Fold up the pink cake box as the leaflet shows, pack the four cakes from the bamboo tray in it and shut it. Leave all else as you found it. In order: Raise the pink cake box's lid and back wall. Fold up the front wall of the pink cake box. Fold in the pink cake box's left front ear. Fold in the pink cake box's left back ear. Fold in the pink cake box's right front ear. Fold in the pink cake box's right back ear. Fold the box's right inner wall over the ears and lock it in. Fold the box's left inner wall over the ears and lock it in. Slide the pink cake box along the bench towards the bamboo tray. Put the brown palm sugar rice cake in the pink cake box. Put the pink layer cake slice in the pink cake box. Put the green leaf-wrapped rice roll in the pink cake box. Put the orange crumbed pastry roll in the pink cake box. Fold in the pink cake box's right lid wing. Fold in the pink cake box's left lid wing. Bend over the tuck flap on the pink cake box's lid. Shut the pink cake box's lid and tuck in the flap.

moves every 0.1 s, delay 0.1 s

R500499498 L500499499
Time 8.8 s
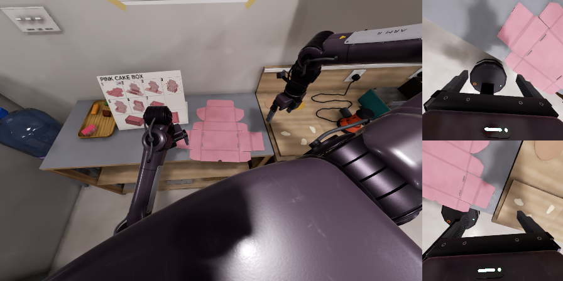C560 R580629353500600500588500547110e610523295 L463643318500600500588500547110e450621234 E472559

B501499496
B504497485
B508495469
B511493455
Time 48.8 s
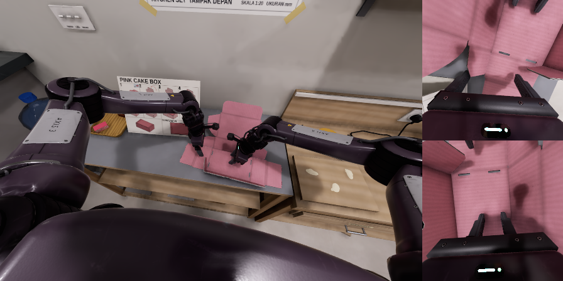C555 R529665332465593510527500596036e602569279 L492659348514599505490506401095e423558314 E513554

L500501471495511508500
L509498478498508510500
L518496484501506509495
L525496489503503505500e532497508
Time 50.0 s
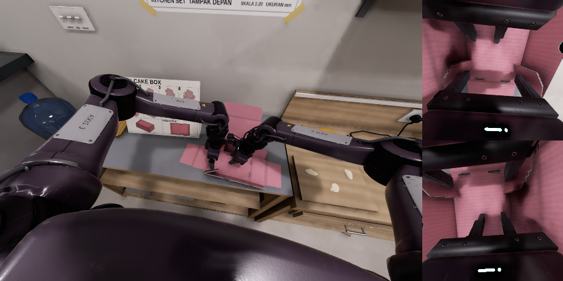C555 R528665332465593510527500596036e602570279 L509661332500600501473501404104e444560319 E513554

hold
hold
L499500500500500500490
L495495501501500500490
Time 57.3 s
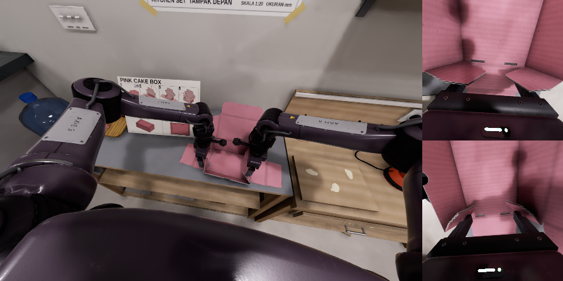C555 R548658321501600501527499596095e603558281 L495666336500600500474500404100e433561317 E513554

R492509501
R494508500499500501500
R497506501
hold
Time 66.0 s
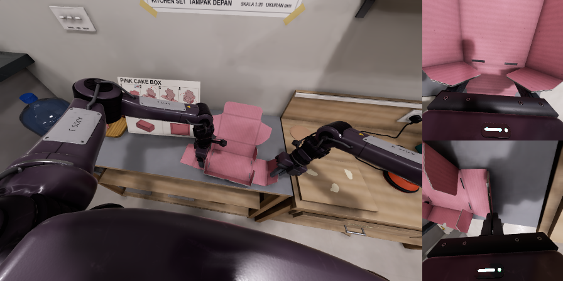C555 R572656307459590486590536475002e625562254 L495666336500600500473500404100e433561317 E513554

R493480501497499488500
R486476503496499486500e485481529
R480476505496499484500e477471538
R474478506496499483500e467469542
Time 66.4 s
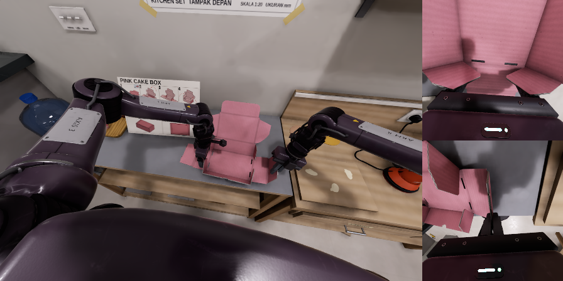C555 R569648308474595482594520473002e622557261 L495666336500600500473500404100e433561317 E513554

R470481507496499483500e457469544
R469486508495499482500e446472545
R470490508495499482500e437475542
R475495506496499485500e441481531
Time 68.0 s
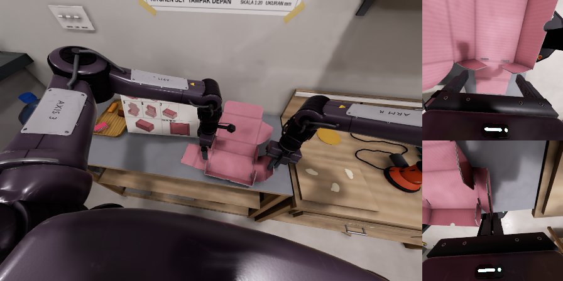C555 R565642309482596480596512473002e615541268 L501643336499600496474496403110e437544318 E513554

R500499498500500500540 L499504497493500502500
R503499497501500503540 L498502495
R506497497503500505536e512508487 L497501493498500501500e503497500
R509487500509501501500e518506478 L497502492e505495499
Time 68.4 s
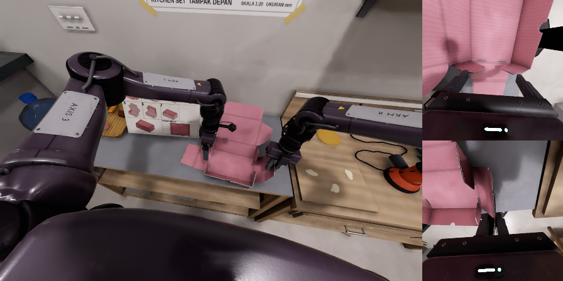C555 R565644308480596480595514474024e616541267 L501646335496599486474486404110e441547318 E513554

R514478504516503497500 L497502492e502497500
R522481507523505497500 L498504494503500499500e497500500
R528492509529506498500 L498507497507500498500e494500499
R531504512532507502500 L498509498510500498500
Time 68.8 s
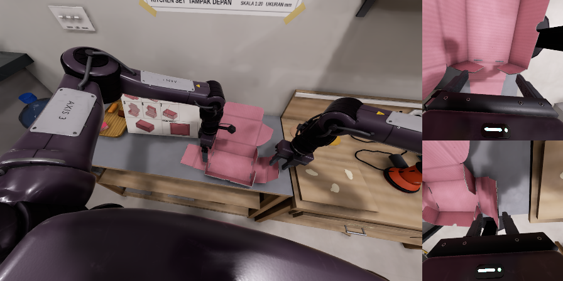C555 R574637311481598510594521474045e630544244 L501647333497599490474489404110e439545318 E513554

R530510515530508506500 L499510498510500498481
R520507510518505504500 L499509500
R507503504507502501500 L498509501499500500463
hold
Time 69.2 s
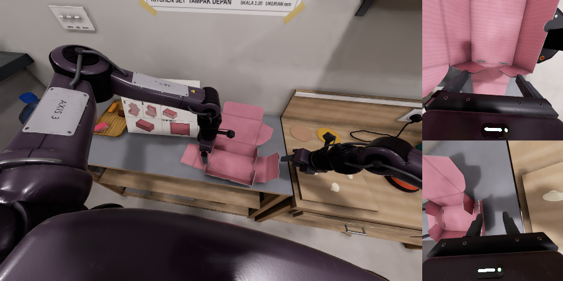C555 R584638317479587544591534475045e633551226 L500647334499600500474500403098e436545319 E513554

L497508501499500500467
L498507500500500500500
L499507499501500500483
L499507499
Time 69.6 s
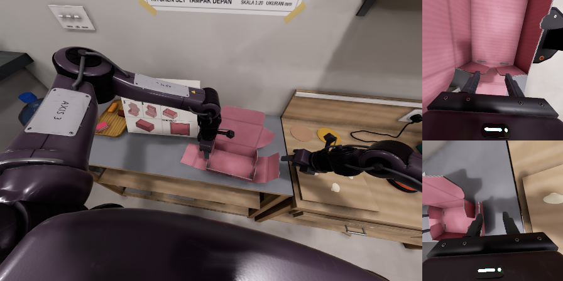C555 R584639316479587545590534475045e634551225 L501649334500600500474500403057e437545318 E513554

L499506500501500500490
L499508500502500499500
L499507500503500499492
L499507500504500499500
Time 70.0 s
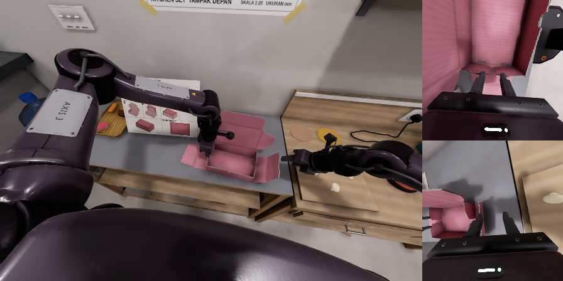C555 R584639316479587545590535475045e634551225 L501650334500600502474502403034e437546318 E513554

L499506500504500499500
L499506499503500499500
hold
hold
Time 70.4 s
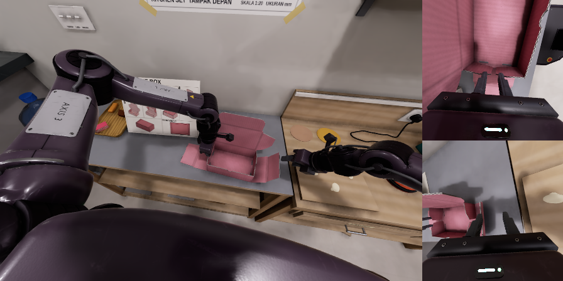C555 R584639317479587545590535475045e634551225 L501651335502600508474508404025e436546318 E513554

R504506498501501500500
R507513497502501501507
R500520499502501502500
R489522503503501502515
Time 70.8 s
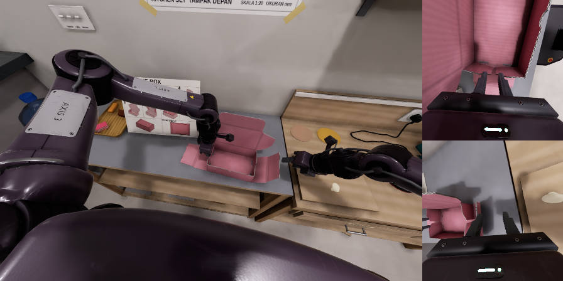C555 R586642316479586546590536475045e634552223 L501651335502600508474508404025e436546318 E513554

R479508506505502501500
R473490507507503502500
R471486507508503503500
R472492506507502503500
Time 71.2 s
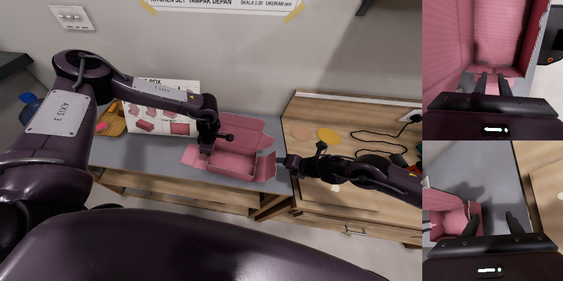C555 R577644319478581554588541475060e634554228 L501651335502600508474508404025e436546318 E513554

R474498506507502502500
R475503506507503502503
R474506506506503501503
R476506506504502500494
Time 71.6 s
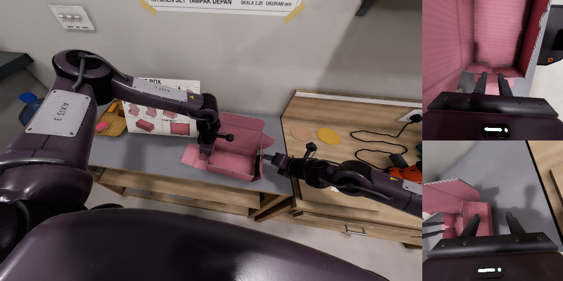C555 R567644321477575562585546475060e633556232 L501651335502600508474508404025e436546318 E513554

R485509503
R495512501501500499492
R492509501500500499492
R485504503
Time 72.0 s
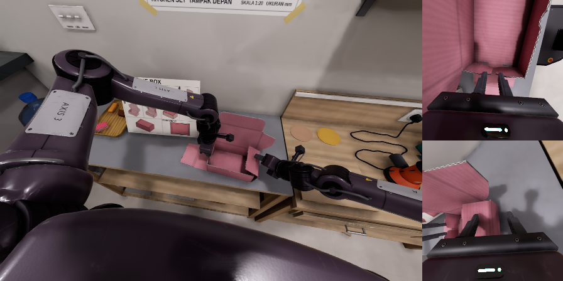C555 R561647323478572566585548476061e632559239 L501651335502600508474508404025e436546318 E513554

R480501505499499498494
R481502505498499495500
R487505503497499492500
R493508501497500490500
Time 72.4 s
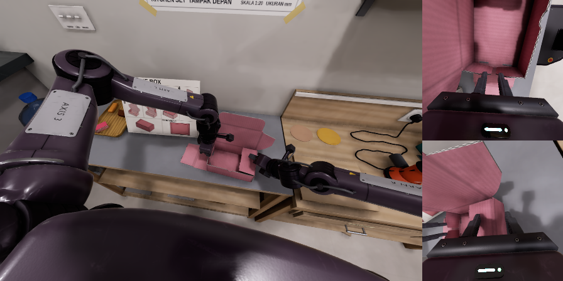C555 R553648325481573565586545475056e628561248 L501651335502600508474508404025e436546318 E513554

R497511500496500488500
R500513499496500487492
R501514499496500486500
R501516499496500487492
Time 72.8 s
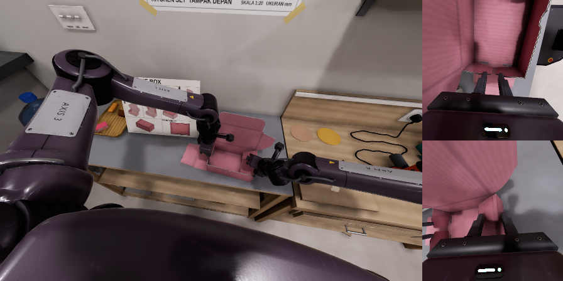C555 R552653325496579561593525473039e621564261 L501651335502600508474508404025e436546318 E513554

R502514499496500487500
R502513500496500487492
R503511500497500489493e484516513
R501510500498500493492e489516505
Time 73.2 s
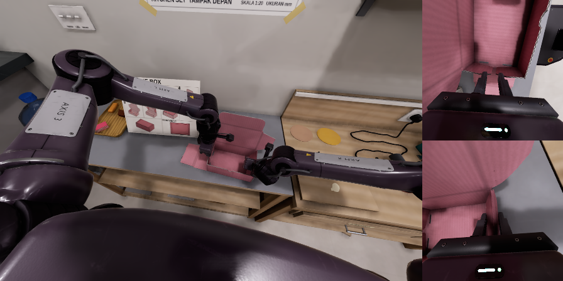C555 R553659325512582557596505473024e613569269 L501651335502600508474508404025e436546318 E513554

R501507499498500497500e496511500
R503503498499500499500e501508495
R504501498e503505494
R504500498500500500492e504503494
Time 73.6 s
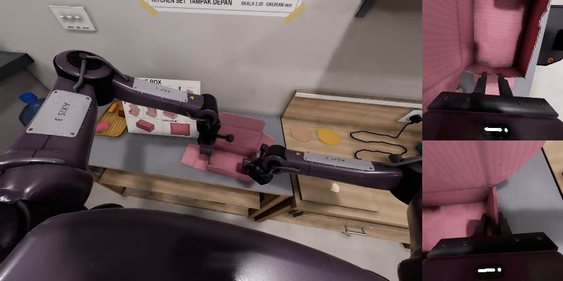C555 R554662325515582555596500473019e613573268 L501652334502600508474508404025e436546318 E513554

R504498498e502503494
R503498499500500500493
R503498499
R502498499500501500496
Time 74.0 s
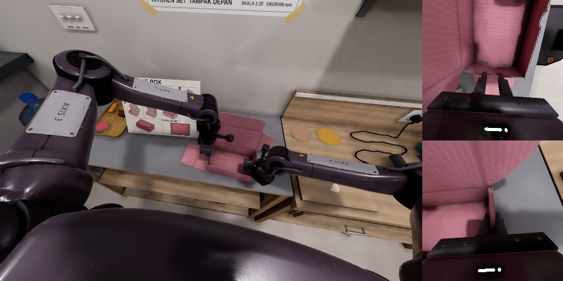C555 R555661324515582555596500473011e614574266 L501651334502600508474508404025e436546318 E513554

hold
R501499500500500500496
hold
hold
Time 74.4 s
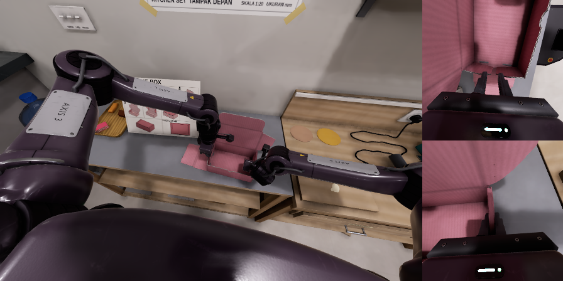C555 R555661324516582555596500473009e614574266 L501651334502600508474508404025e436546318 E513554

R500499500500500500497
R500499500500500500497
R500499500500500501497
R500499500500501501497
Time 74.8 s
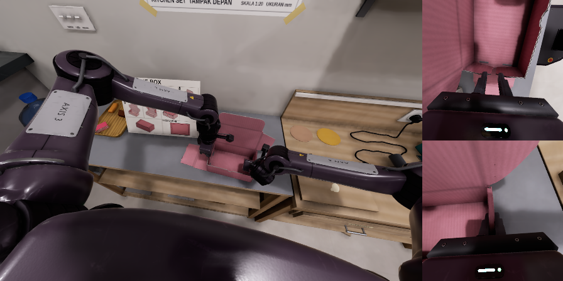C555 R555661324516582555596499473009e614574267 L501651334502600508474508404025e436546318 E513554

R500499499500501501497
R500499499500500501497
R500499499500500500507
R500501499
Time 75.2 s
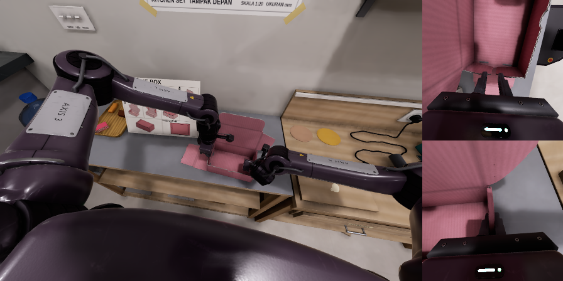C555 R555661324516582555596499473009e614574267 L501651334502600508474508404025e436546318 E513554

R500504500
R500506500
R500509499
R500512499
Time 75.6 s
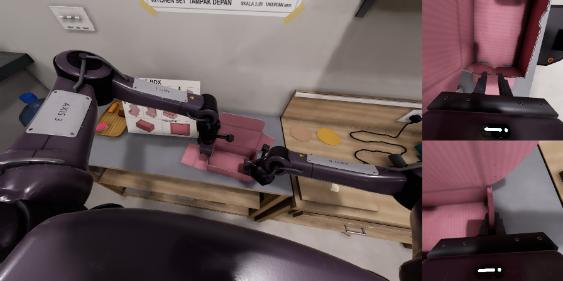C555 R555662325515582555596500473009e614574267 L501652335502600508474508404025e436547318 E513554

R500514499499500500507
R500516499
R500516499
R500516499
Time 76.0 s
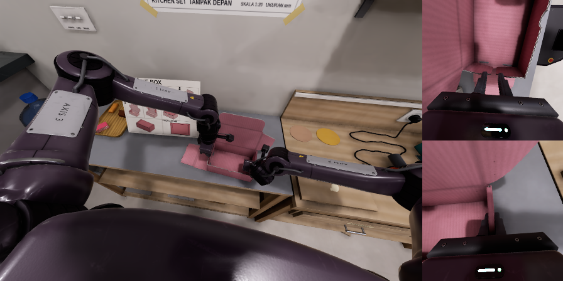C554 R555664325515583554596500473010e614575267 L501652335502600508474509404025e436547319 E513554

R500512500502500499507
R500506500e498498503
R500502500
R500501500502500499500
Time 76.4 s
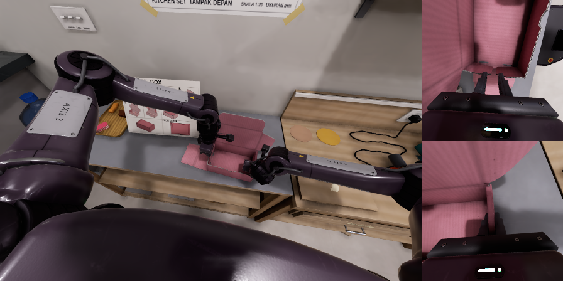C555 R555664325515583554596500473010e614575267 L502652335502600508474508404025e437547319 E513554

hold
hold
hold
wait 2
L490491497499494499521
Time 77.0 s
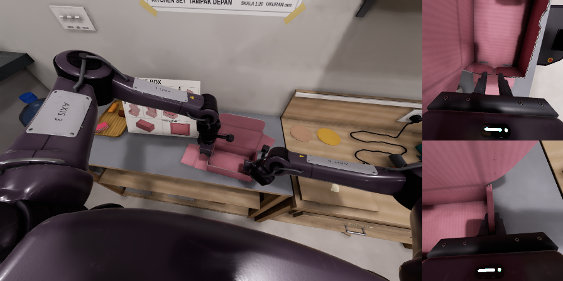C555 R555664324515583554596500473010e614574267 L501652335502600508474508404024e436546318 E513554

L482479496499487498500
L478480496500479495500
L476490498500472494500
L475497499499470494500
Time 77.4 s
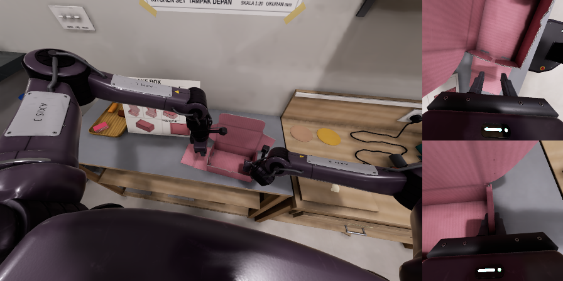C555 R555663324515583554596500473009e614574266 L493645333505600508499508400044e426545315 E513554

L474499500499469494500e468504486
L476501503500469493500e471505485
L479505505500469493500e475509486
L483511508499469494500e483512490
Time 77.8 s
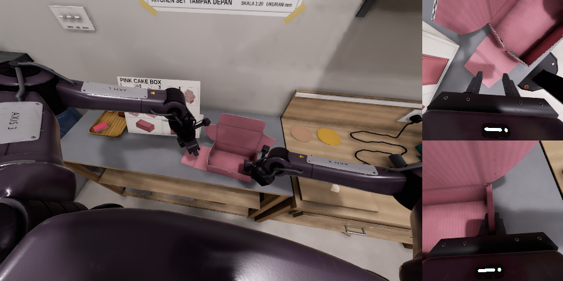C555 R555663324515583554596500473009e614574266 L482646335512599511551504414045e409548307 E513554

L486515512499469494500e489512493
L487518514500469493500e489512493
L487519514500469493500
L487518514500469494500
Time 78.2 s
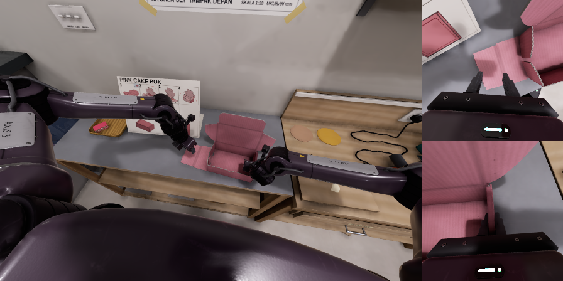C555 R555663324515583554596500473009e614574266 L476653341515597517585496448045e403553303 E513554

L488517513500472494500
L493510508500483496500
L498503502500494499500
hold
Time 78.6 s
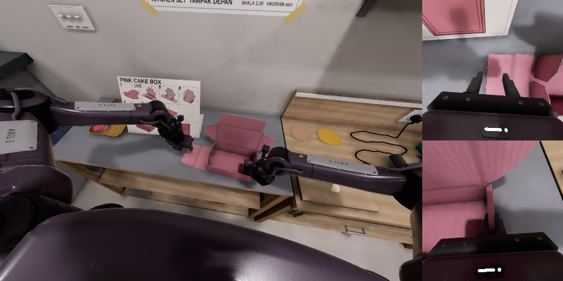C555 R555663324515583554596500473009e615574266 L472658345515597520596491473045e402557302 E513554

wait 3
L501499499
hold
L501499499
hold
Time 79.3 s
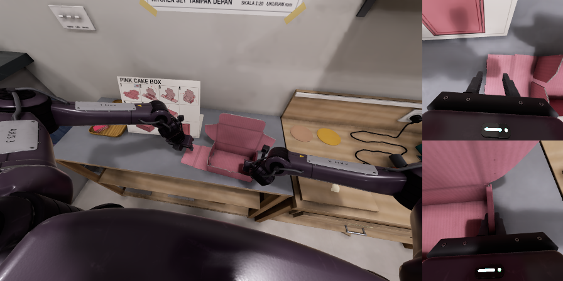C555 R555663324515583554596500473009e614574266 L473658344515597520596491473045e402557302 E513554

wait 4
L501508500
L502516500501500500500
L502517499
L502512499
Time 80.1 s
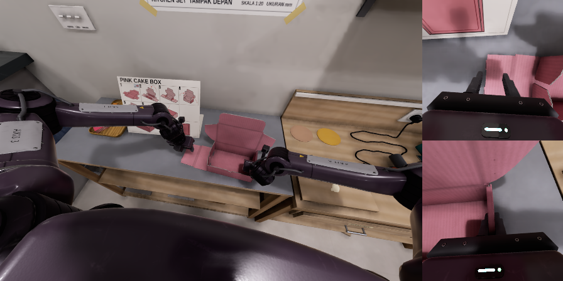C555 R555663324515583554596500473009e614574266 L473662345515597521596491473045e403559302 E513554

L502507499
L502503499
L504501498
L506501498
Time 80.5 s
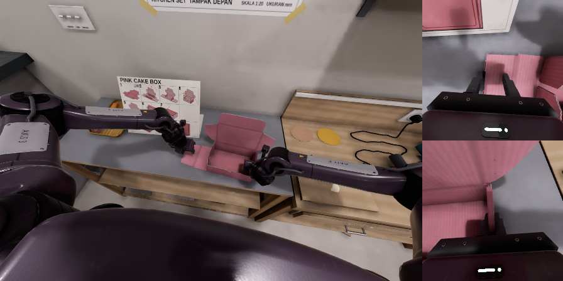C555 R555663324515583554596500473009e614574266 L474665345515597521596491473046e404560303 E513554

L507499497
L506496498
L503492498e502493502
L503486498e501492501
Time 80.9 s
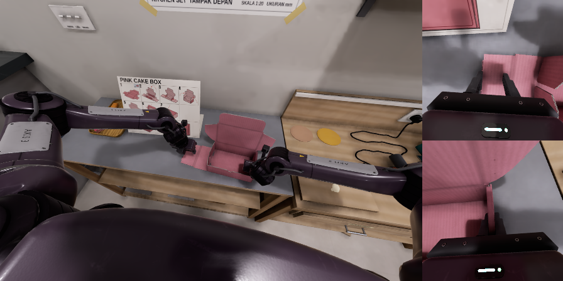C555 R555663324515583554596500473009e614574266 L475664344514597521596492473046e405559304 E513554

L506482498
L508480496
L512479495
L515480495
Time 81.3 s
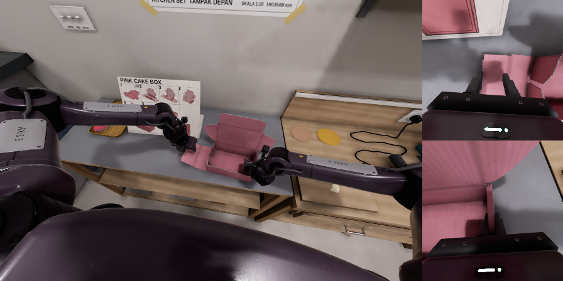C555 R556664324515583554596500473010e615574266 L477658344514597522596492473046e405557304 E513554

L519483494
L521486493
L520490493
L517492494
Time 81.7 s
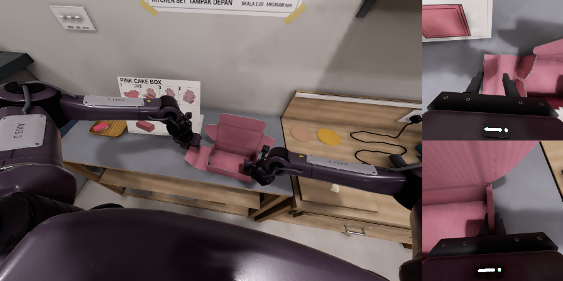C555 R556664324515583554596500473010e614574266 L483651342514597522596492473046e408555306 E513554

L506492497499500497500
L493492501499500495500
L479500505498500494500e477499484
L471510507497500492500e473501479
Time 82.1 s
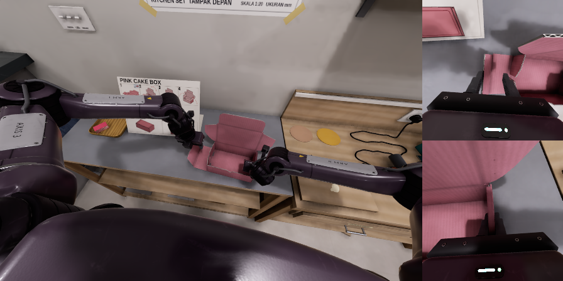C555 R555664324515583554596500473009e614574266 L485648341518596521596488473046e406555305 E513554

L472525508497500490500
L478534504496500489500
L492520492490502490500
L505501481483505492500
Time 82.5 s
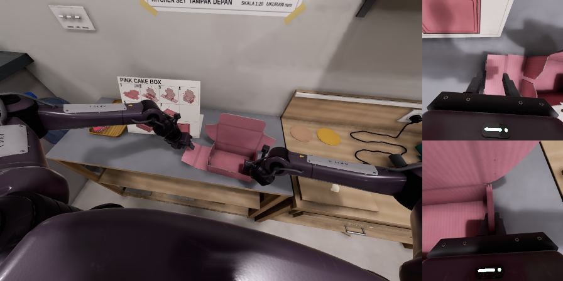C555 R555663324515583554596500473010e615574266 L474658344531594515593473474045e397558297 E513554

L512494478479508497500
L512495480477509501460
L511497484479508505460
L510499485483508507460e539497527
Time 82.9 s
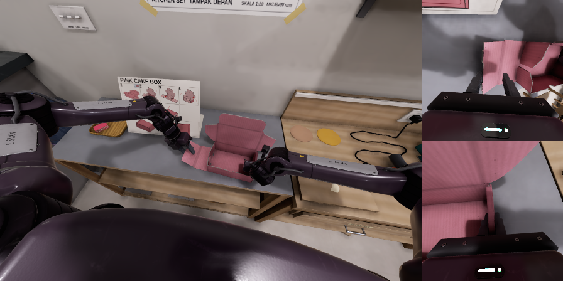C555 R556663324515583554596500473010e615574266 L477657337537592484588460475046e402559302 E513554

L506500490490505505500
hold
L499500498500500501462
hold
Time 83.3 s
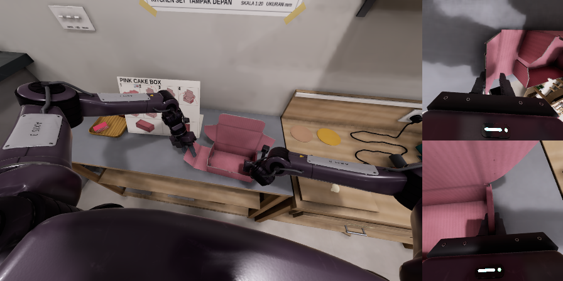C555 R555663324515583554596500474010e614574266 L479657333529590467589462475024e412558309 E513554

hold
hold
hold
hold
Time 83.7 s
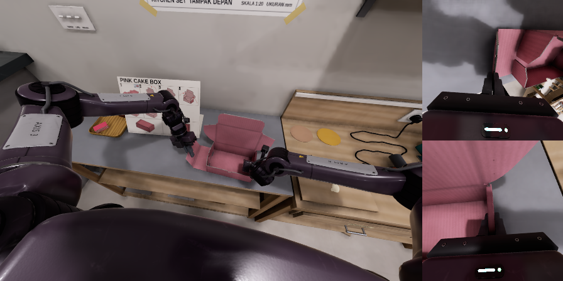C555 R554663324514583554596501474010e614574266 L480657333530589466589461475003e412558309 E513554

L498495499501500504500
L500489499502500506500
L503483499503500509500
L506479498504500511500
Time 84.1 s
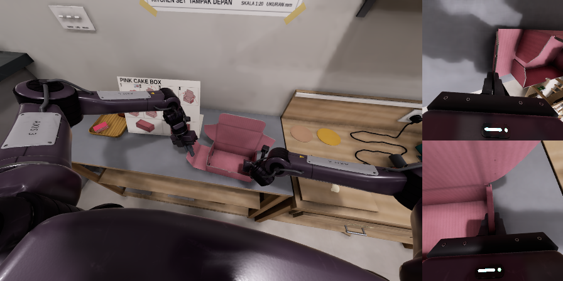C555 R554663324514583555596501474010e614574266 L480654332526591468590466475002e413557309 E513554

L512476496504500515500
L519475494505500517500e536476516
L525477492505501517500e548470516
L527481491505501517500e558470513
